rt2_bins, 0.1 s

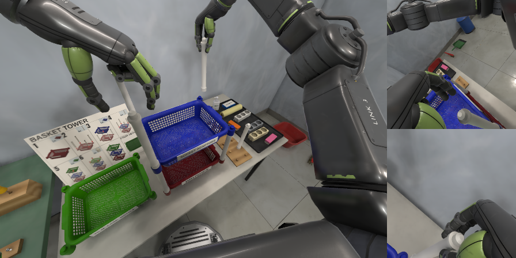R 654 -152 541, 0 -1 -100, 88 48 -1, 12, tips 15 30 124, 24 58 126, 6 57 125, -10 42 56, -22 42 51. L 313 71 555, 0 1 -100, -4 100 1, 65, tips 15 -7 124, 24 -87 125, 6 -87 125, -10 -40 66, -22 -39 59. Base. Head -10 47. Camera 103 -13 693, 67 -12 -73, -17 -98 0

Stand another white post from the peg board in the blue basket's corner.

0 128 129 128 128 128 128 255 128 128 128 128 128 128 128 128 128 128 128 128 128 128 128 128 128 128 128 128 128 83 128 128 128 128 128 128 128 128 128 128 128 128 128 128 128 128 128 128 128 128
